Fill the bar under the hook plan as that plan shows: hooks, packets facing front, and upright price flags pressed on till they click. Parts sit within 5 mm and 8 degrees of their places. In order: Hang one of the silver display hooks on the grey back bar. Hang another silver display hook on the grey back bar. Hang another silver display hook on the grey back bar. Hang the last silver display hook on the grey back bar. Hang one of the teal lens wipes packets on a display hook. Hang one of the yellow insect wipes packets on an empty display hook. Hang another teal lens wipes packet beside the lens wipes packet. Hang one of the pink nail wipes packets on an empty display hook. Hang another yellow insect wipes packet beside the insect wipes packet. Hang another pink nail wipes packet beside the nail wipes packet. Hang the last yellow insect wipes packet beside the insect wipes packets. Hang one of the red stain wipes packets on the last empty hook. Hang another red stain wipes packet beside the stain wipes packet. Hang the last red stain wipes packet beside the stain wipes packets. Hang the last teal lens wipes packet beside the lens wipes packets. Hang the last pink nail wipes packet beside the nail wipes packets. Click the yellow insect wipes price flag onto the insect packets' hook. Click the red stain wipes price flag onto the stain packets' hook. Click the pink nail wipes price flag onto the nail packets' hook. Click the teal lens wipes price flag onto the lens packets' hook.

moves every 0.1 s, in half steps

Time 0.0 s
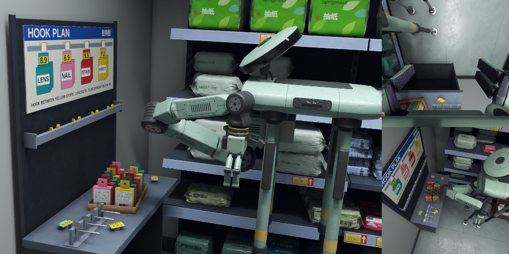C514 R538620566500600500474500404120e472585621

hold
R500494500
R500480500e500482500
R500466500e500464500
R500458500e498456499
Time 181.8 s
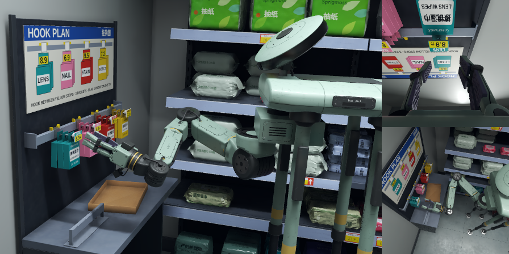C514 R421600597411461523475499403059e500597665

R563464426e453488452
R546472446e463490459
R530482465
R513492484
hold
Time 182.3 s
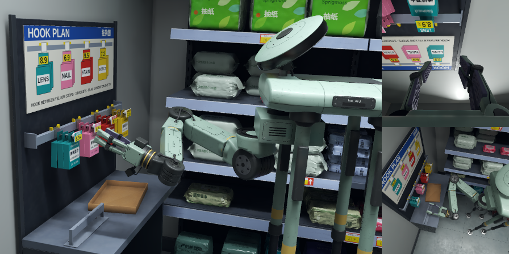C514 R434593583411461523475499403059e492595656

hold
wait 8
R501500498
hold
hold
hold
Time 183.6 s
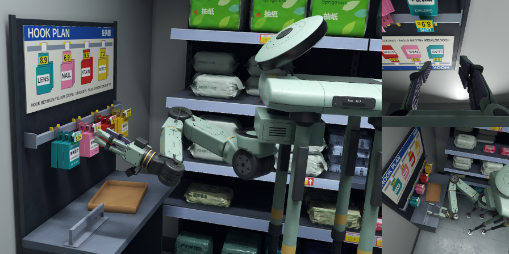C514 R434593583411461523475499403059e492595656

done
